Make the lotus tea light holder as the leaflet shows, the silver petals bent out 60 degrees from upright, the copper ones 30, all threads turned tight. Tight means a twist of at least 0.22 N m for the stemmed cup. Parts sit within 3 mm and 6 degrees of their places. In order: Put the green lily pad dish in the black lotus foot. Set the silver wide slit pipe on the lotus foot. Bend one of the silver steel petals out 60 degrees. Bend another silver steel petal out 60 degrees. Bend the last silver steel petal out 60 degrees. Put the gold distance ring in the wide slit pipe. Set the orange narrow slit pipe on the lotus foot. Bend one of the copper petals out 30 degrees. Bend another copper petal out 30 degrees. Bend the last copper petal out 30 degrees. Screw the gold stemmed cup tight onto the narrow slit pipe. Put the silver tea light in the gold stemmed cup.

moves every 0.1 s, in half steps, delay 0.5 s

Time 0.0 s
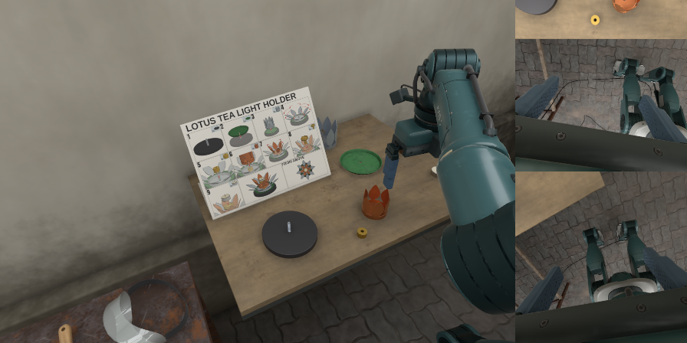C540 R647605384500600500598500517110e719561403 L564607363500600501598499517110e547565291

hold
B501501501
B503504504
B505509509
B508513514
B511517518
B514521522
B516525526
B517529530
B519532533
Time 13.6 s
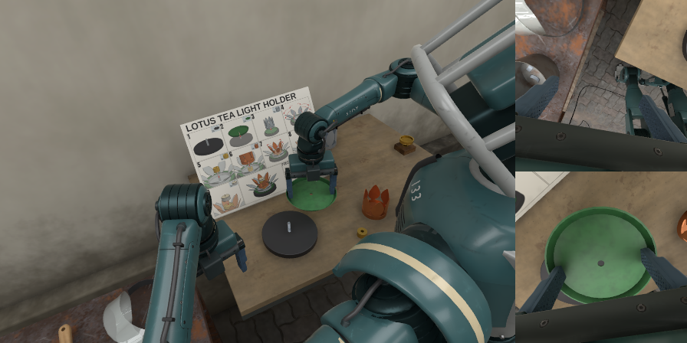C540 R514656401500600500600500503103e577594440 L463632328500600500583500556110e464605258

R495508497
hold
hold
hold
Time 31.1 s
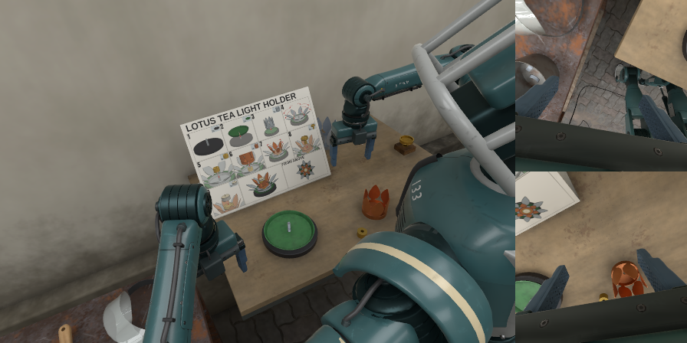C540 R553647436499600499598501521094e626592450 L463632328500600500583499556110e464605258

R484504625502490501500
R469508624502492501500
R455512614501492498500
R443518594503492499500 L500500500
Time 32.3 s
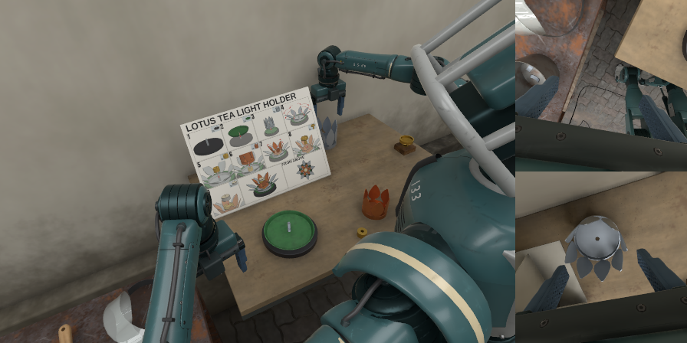C540 R542651497500600499593501536094e599597449 L463632328500600500583500556110e464605258

hold
R501506498500498500516
R504510497
R504514497500500500500
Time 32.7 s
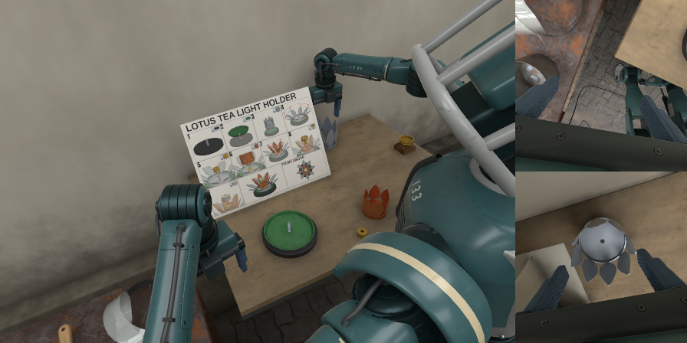C540 R541652497500600500593500536094e598597449 L463632328500600500583499556110e464605258

R503514499
R501520498
R501528498
R501552498
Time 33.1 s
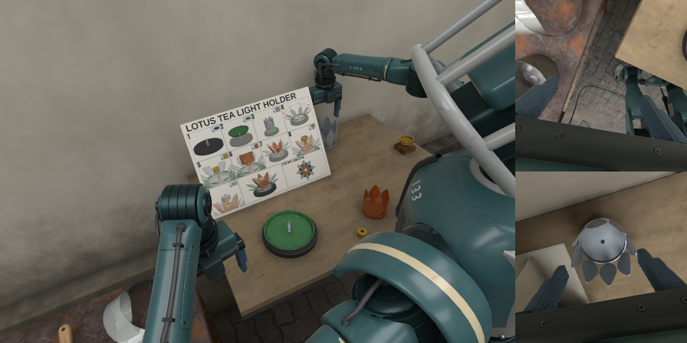C540 R542653497500600500593500537104e599598449 L463632328500600500583499556110e464605258

R502572501
R502578501500502500500
R499566502
R498548499
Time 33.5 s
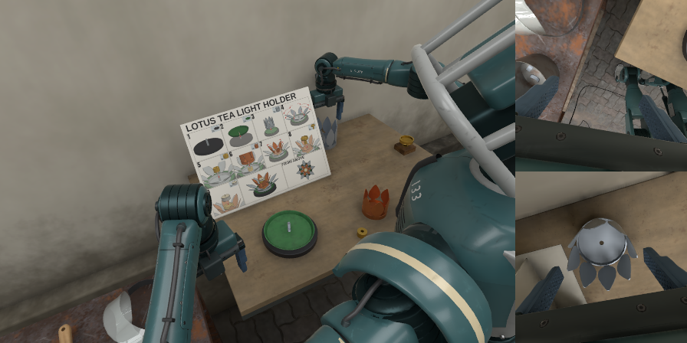C540 R542657496500600500593500536110e600600449 L463632328500600500583499556110e464605258

R498528499
R500512500
hold
hold
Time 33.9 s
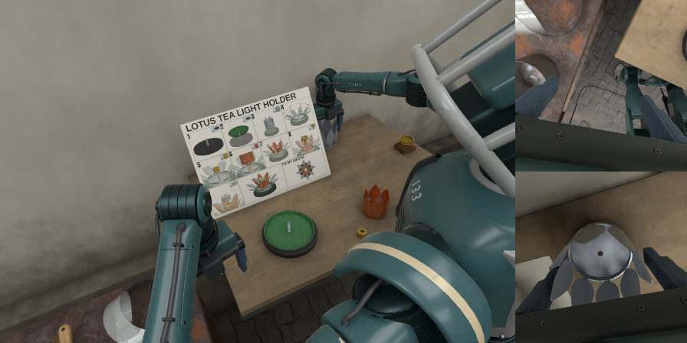C540 R542672496500600499593500535110e599607449 L463632328500600500583499556110e464605258

R500500500500500500460
R500500500500500500460
R500500500500500500460
R500500500500500500460
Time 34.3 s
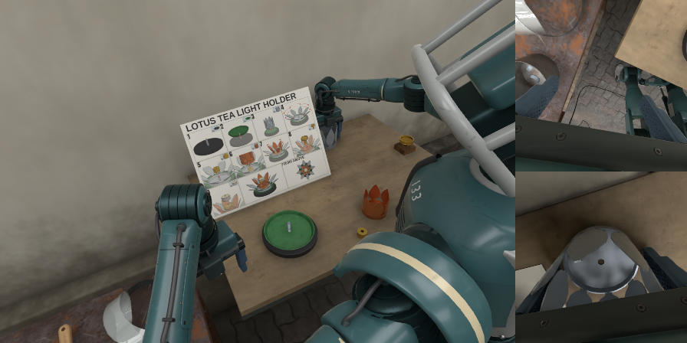C540 R542676496500600500593500536110e598608448 L463632328500600500583499556110e464605258

R500496500500500500490
R504482500500498500490
R512458499500498500490
R526426493502498501500
R537402481500496500500
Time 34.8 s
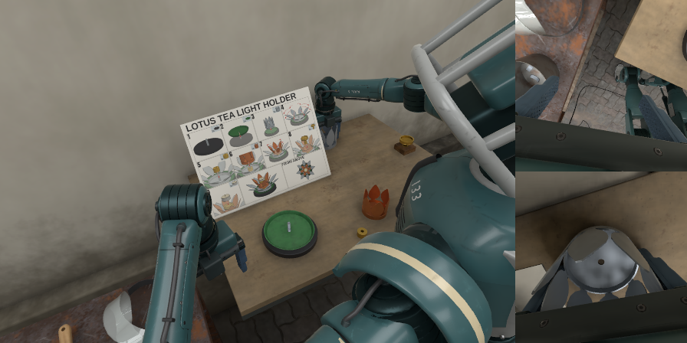C540 R542676496500600500593500536096e598608448 L463632328500600500583499556110e464605258

R547398457500496500500
R550406431498494499500e595448500
R547422407498494499500
R538440389497494501500
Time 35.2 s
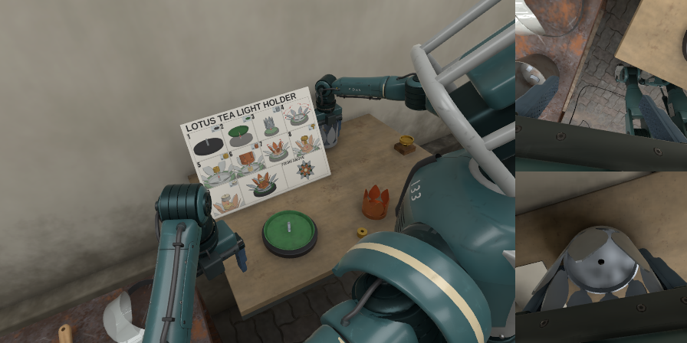C540 R544670496500600500593500537096e603604450 L463632328500600500583499556110e464605258

R526458378
R515470372498496499500
R500482367498494499500
R487492366498494499500
